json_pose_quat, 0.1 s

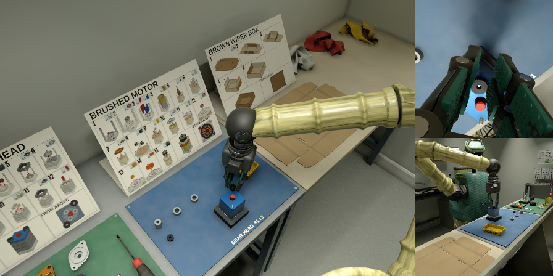R 574 -153 111, 1 1 -100, -71 -71 -1, 19. Camera 113 147 890, 61 -28 -74, -40 -92 1
{"arm": {"position": [0.574, -0.153, 0.111], "rotation": [0.005, -0.924, 0.383, -0.002], "gripper": 0.019}}

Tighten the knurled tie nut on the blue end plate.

{"arm": {"position": [0.567, -0.156, 0.112], "rotation": [0.004, -0.800, 0.601, -0.003], "gripper": 0.013}}
